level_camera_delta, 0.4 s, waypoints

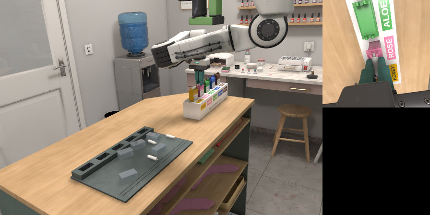R 174 374 1337, 0 100 0, 83 0 -55, 10. Base. Camera 531, -2 35 94, 100 6 0

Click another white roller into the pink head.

R500492500500500500490
